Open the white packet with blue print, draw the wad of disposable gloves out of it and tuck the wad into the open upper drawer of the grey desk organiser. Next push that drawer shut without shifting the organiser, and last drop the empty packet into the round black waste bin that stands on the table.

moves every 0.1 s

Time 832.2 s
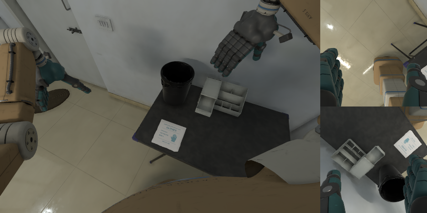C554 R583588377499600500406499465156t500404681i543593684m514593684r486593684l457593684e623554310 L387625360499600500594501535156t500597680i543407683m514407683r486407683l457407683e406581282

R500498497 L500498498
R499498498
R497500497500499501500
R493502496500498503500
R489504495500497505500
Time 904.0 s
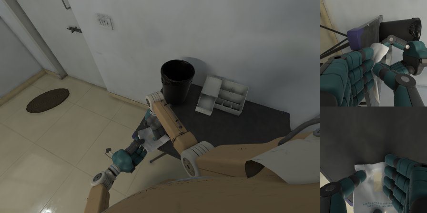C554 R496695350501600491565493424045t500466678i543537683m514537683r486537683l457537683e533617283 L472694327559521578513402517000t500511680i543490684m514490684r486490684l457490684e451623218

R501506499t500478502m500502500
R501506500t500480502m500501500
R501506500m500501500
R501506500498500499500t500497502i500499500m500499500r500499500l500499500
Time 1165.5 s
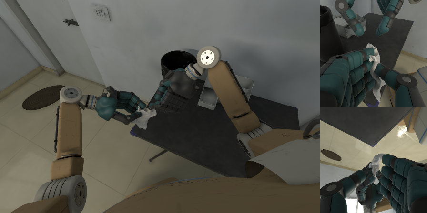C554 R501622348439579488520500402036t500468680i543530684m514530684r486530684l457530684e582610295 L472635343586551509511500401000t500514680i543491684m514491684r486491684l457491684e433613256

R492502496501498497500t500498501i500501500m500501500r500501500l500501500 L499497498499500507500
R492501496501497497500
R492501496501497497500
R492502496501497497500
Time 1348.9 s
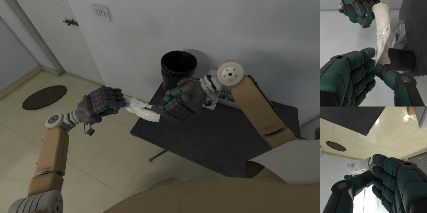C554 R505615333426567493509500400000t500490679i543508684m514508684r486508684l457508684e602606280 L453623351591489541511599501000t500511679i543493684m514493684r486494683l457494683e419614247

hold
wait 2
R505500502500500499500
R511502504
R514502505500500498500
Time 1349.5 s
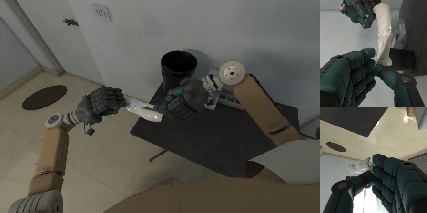C554 R508616334427568493509500400000t500490679i543508684m514508684r486508684l457508684e605604281 L453623351591489541511599501000t500511679i543493684m514493684r486494683l457494683e419614247

R514502505500500498500
R513502506500500498500
R513502505500500498500
R513501505501500498500
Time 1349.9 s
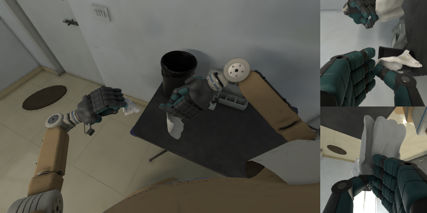C554 R514618337429570493509499400000t500490679i543508684m514508684r486508684l457508684e611599282 L453623351591489541511599501000t500511679i543493684m514493684r486494683l457494683e419614247

R513502505501500498500
R513502505
R513502505500500498500
R513502505500500498500
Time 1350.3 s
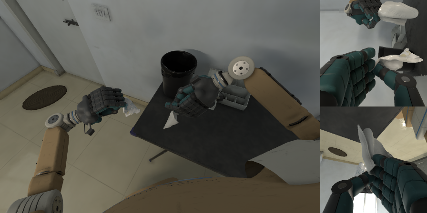C554 R519619340431572493509500400000t500490679i543508684m514508684r486508684l457508684e616594283 L453623351591489541511599501000t500511679i543493684m514493684r486494683l457494683e419614247

R513502505500500498500
R513502505500501498500
R512502505501501498500
R513502505501500498500
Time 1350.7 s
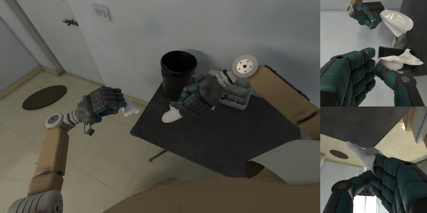C554 R525621343432574494508500400000t500490679i543508684m514508684r486508684l457508684e620589283 L453623351591489541511599501000t500511679i543493684m514493684r486494683l457494683e419614247

R512501504
R508500502500500499500
R502499500
hold
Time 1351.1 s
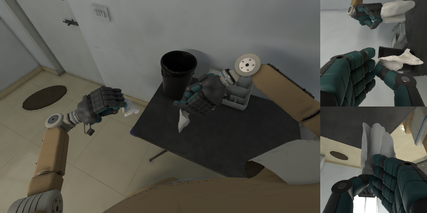C554 R528621344433574494509500400000t500490679i543508684m514508684r486508684l457508684e622586283 L453623351591489541511599501000t500511679i543493684m514493684r486494683l457494683e419614247

hold
hold
hold
hold
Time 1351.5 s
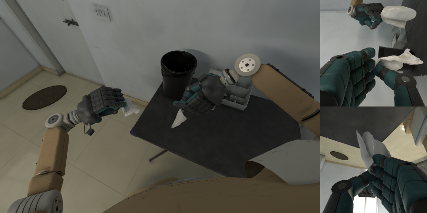C554 R528621344433574494509500400000t500490679i543508684m514508684r486508684l457508684e622586283 L453623351591489541511599501000t500511679i543493684m514493684r486494683l457494683e419614247

hold
hold
hold
hold
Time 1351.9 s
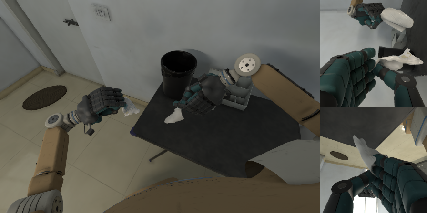C554 R528621344433574494508500400000t500490679i543508684m514508684r486508684l457508684e622586283 L453623351591489541511599501000t500511679i543493684m514493684r486494683l457494683e419614247

hold
hold
hold
hold
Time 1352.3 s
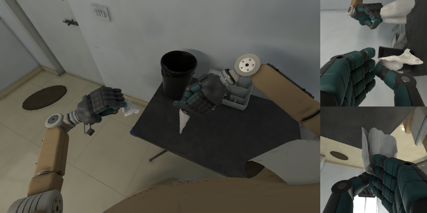C554 R528621344433574494508500400000t500490679i543508684m514508684r486508684l457508684e622586283 L453623351591489541511599501000t500511679i543493684m514493684r486494683l457494683e419614247

hold
hold
hold
hold
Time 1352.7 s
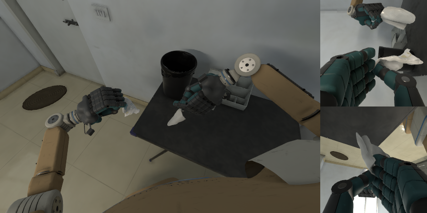C554 R528621344433574494508500400000t500490679i543508684m514508684r486508684l457508684e622586283 L453623351591489541511599501000t500511679i543493684m514493684r486494683l457494683e419614247

hold
hold
hold
hold
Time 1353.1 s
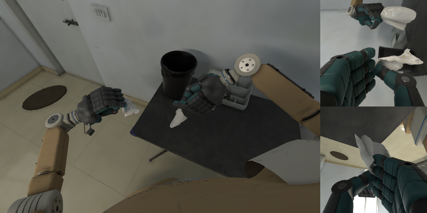C554 R528621344433574494508500400000t500490679i543508684m514508684r486508684l457508684e622586283 L453623351591489541511599501000t500511679i543493684m514493684r486494683l457494683e419614247

hold
hold
hold
hold
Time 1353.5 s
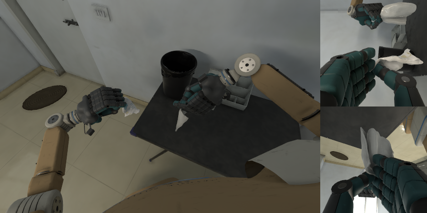C554 R528621344433574494508500400000t500490679i543508684m514508684r486508684l457508684e622586283 L453623351591489541511599501000t500511679i543493684m514493684r486494683l457494683e419614247

hold
hold
hold
hold
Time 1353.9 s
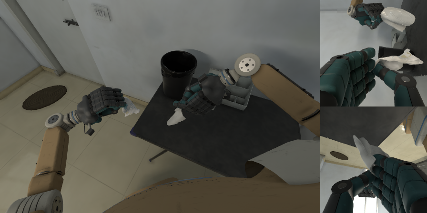C554 R528621344433574494508500400000t500490679i543508684m514508684r486508684l457508684e622586283 L453623351591489541511599501000t500511679i543493684m514493684r486494683l457494683e419614247

hold
hold
hold
hold
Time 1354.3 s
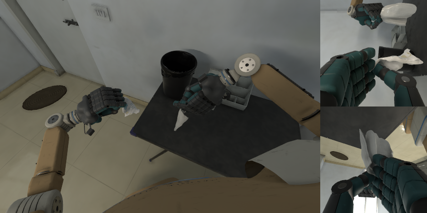C554 R528621344433574494508500400000t500490679i543508684m514508684r486508684l457508684e622586283 L453623351591489541511599501000t500511679i543493684m514493684r486494683l457494683e419614247

hold
hold
hold
hold
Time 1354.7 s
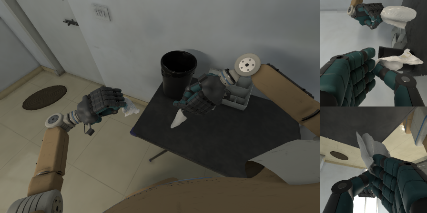C554 R528621344433574494508500400000t500490679i543508684m514508684r486508684l457508684e622586283 L453623351591489541511599501000t500511679i543493684m514493684r486494683l457494683e419614247

hold
hold
hold
hold
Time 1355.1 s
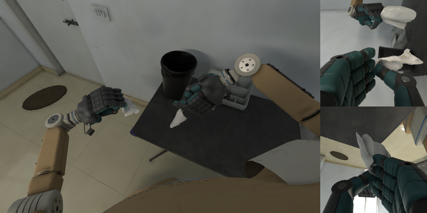C554 R528621344433574494508500400000t500490679i543508684m514508684r486508684l457508684e622586283 L453623351591489541511599501000t500511679i543493684m514493684r486494683l457494683e419614247

hold
hold
hold
hold
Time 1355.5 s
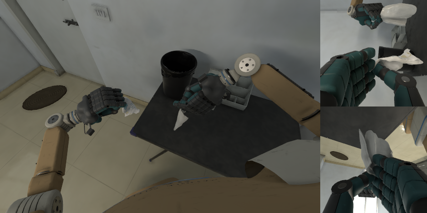C554 R528621344433574494508500400000t500490679i543508684m514508684r486508684l457508684e622586283 L453623351591489541511599501000t500511679i543493684m514493684r486494683l457494683e419614247

hold
hold
hold
hold
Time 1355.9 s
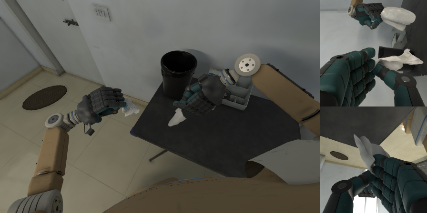C554 R528621344433574494508500400000t500490679i543508684m514508684r486508684l457508684e622586283 L453623351591489541511599501000t500511679i543493684m514493684r486494683l457494683e419614247

hold
hold
hold
hold
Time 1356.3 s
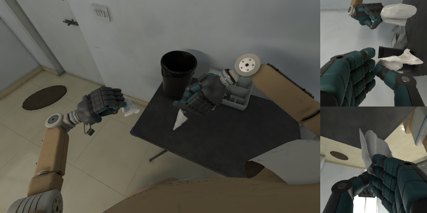C554 R528621344433574494508500400000t500490679i543508684m514508684r486508684l457508684e622586283 L453623351591489541511599501000t500511679i543493684m514493684r486494683l457494683e419614247

hold
hold
hold
hold
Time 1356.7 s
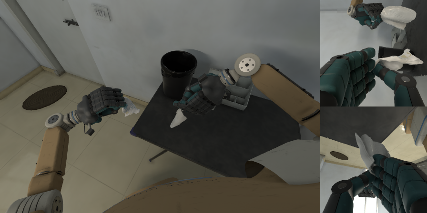C554 R528621344433574494508500400000t500490679i543508684m514508684r486508684l457508684e622586283 L453623351591489541511599501000t500511679i543493684m514493684r486494683l457494683e419614247

hold
hold
hold
hold
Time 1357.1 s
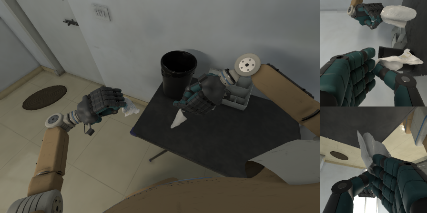C554 R528621344433574494508500400000t500490679i543508684m514508684r486508684l457508684e622586283 L453623351591489541511599501000t500511679i543493684m514493684r486494683l457494683e419614247

hold
hold
hold
hold
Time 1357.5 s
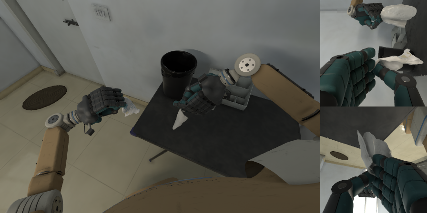C554 R528621344433574494508500400000t500490679i543508684m514508684r486508684l457508684e622586283 L453623351591489541511599501000t500511679i543493684m514493684r486494683l457494683e419614247

hold
hold
hold
hold
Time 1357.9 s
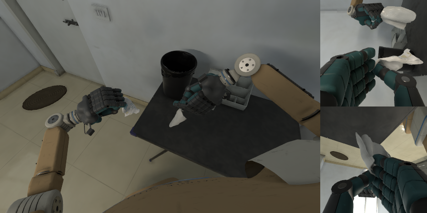C554 R528621344433574494508500400000t500490679i543508684m514508684r486508684l457508684e622586283 L453623351591489541511599501000t500511679i543493684m514493684r486494683l457494683e419614247

hold
hold
hold
hold
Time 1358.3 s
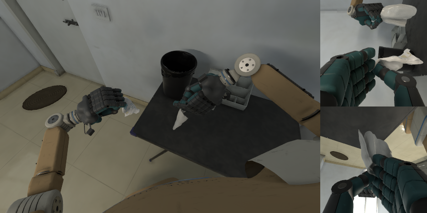C554 R528621344433574494508500400000t500490679i543508684m514508684r486508684l457508684e622586283 L453623351591489541511599501000t500511679i543493684m514493684r486494683l457494683e419614247

hold
hold
hold
hold
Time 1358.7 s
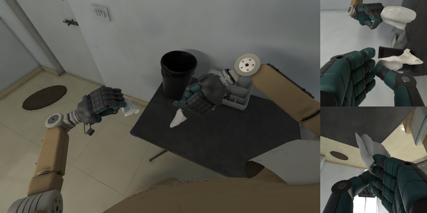C554 R528621344433574494508500400000t500490679i543508684m514508684r486508684l457508684e622586283 L453623351591489541511599501000t500511679i543493684m514493684r486494683l457494683e419614247

R505496503500507499500
R510495507500514499500
R512494508500517499500
R511494509499518499500
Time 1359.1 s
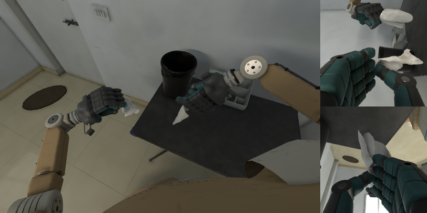C554 R531620347434575505492499400000t500490679i543508684m514508684r486508684l457508684e628579281 L453623351591489541511599502000t500511679i543493684m514493684r486494683l457494683e419614247

R511493509499518499500
R511493509500518499500
R510494508500517499500
R510494508500517499500
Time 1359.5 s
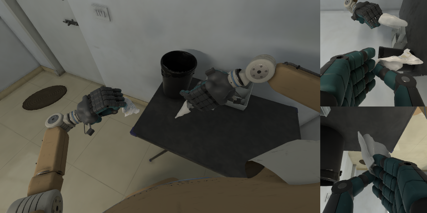C554 R537618353440577523463499407000t500491679i543508684m514508684r486508684l457508684e634568279 L453623351591489541511599501000t500511679i543493684m514493684r486494683l457494683e419614247

R511493509499517499500
R511493509499518499500
R511494509499518499500
R511494509499517499500
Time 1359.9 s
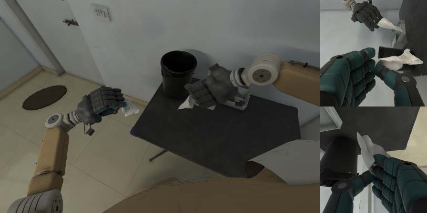C554 R542616358450578537440498420000t500491679i543508684m514508684r486508684l457508684e637561279 L452623351591489541511599501000t500511679i543493684m514493684r486494683l457494683e419614247

R512495509499518499500
R511495509499518499500
R511495509498517499500
R512495509498517498500
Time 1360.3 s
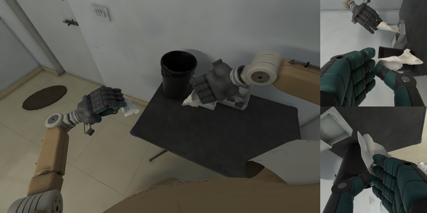C554 R547615363462580546421498439000t500491679i543508684m514508684r486508684l457508684e637560280 L452623351591489541511599501000t500511679i543493684m514493684r486494683l457494683e419614247

R512496509498517498500
R512496509498517499500
R512497509497517499500
R513497509497517499500
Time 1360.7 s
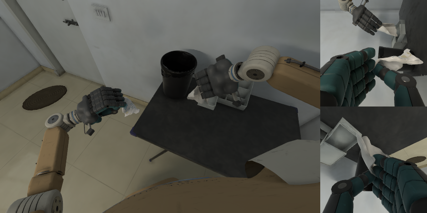C554 R553614367476582551408497461000t500491679i543508684m514508684r486508684l457508684e634566282 L452623351591489541511599501000t500511679i543493684m514493684r486494683l457494683e419614247

R513497509497517499500
R513497509497517499500
R513498510496517499500
R513498510496517499500
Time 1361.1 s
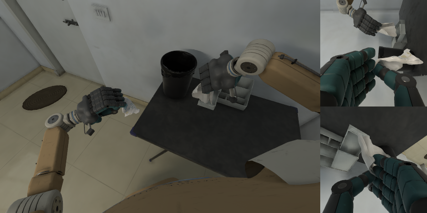C554 R559614372490585551401496486000t500491679i543508684m514508684r486508684l457508684e629574286 L453623351591489541511599501000t500511679i543493684m514493684r486494683l457494683e419614247

R513497510497517499500
R513497510497518499500
R513497511497517499500
R513498511497517499500
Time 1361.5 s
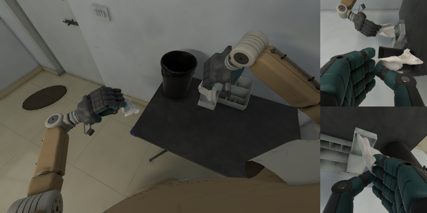C554 R565614377503588548401497512000t500491679i543508684m514508684r486508684l457508684e622581292 L453623351591489541511599501000t500511679i543493684m514493684r486494683l457494683e419614247

R513498510496517499500
R514498510496518499500
R514497510497517499500
R513497509497516499500
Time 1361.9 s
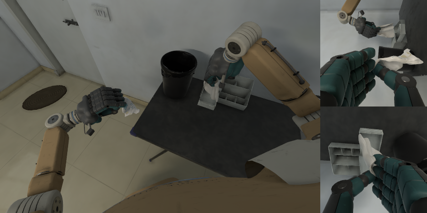C554 R571614381515590540407499537000t500491679i543508684m514508684r486508684l457508684e615585298 L453623351591489541511599501000t500511679i543493684m514493684r486494683l457494683e419614247

R507497505498510499500
hold
hold
R500498498
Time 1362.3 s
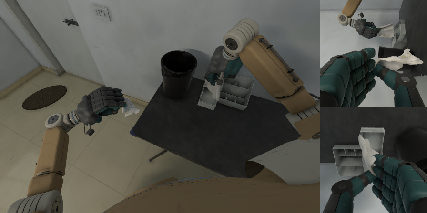C554 R573614382518591538409500542000t500491679i543508684m514508684r486508684l457508684e612586301 L453623351591489541511599501000t500511679i543493684m514493684r486494683l457494683e419614246

hold
hold
hold
hold
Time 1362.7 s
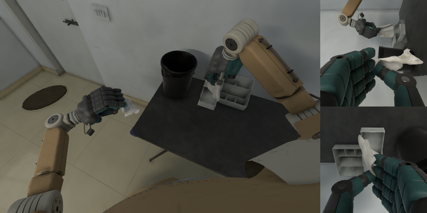C554 R573614382518591538409500542000t500491679i543508684m514508684r486508684l457508684e611587301 L453623351591489541511599501000t500511679i543493684m514493684r486494683l457494683e419614247

hold
hold
hold
hold
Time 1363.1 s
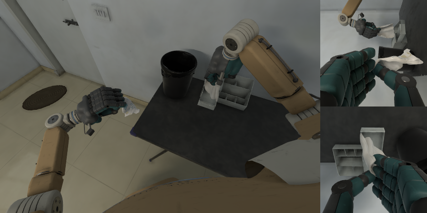C554 R573614382518591538409500542000t500491679i543508684m514508684r486508684l457508684e611587301 L453623351591489541511599501000t500511679i543493684m514493684r486494683l457494683e419614247

hold
hold
hold
hold
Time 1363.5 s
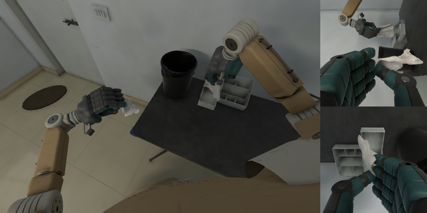C554 R573614382518591538409500542000t500491679i543508684m514508684r486508684l457508684e612587301 L453623351591489541511599501000t500511679i543493684m514493684r486494683l457494683e419614247

hold
hold
hold
hold
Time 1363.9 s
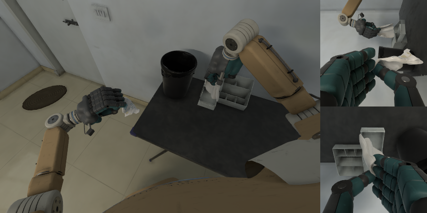C554 R573614382518591538409500542000t500491679i543508684m514508684r486508684l457508684e612587301 L453623351591489541511599501000t500511679i543493684m514493684r486494683l457494683e419614247

hold
hold
hold
hold
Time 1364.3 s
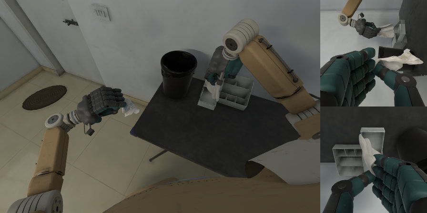C554 R573614382518591538409500542000t500491679i543508684m514508684r486508684l457508684e612587301 L453623351591489541511599501000t500511679i543493684m514493684r486494683l457494683e419614247

hold
hold
hold
hold
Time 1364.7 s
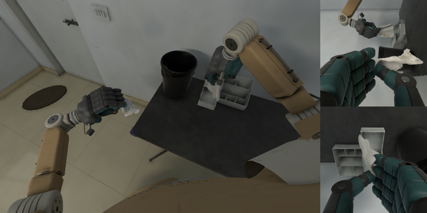C554 R573614382518591538409500542000t500491679i543508684m514508684r486508684l457508684e612587301 L453623351591489541511599501000t500511679i543493684m514493684r486494683l457494683e419614247

hold
hold
hold
hold
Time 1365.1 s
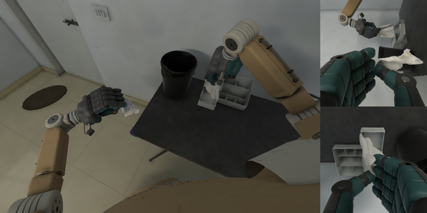C554 R573614382518591538409500542000t500491679i543508684m514508684r486508684l457508684e612587301 L453623351591489541511599501000t500511679i543493684m514493684r486494683l457494683e419614247

hold
hold
hold
hold
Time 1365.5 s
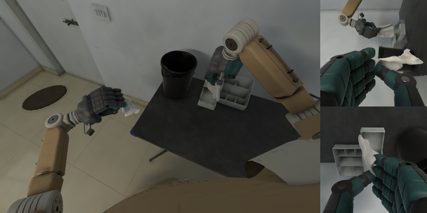C554 R573614382518591538409500542000t500491679i543508684m514508684r486508684l457508684e612587301 L453623351591489541511599501000t500511679i543493684m514493684r486494683l457494683e419614247

hold
hold
hold
hold
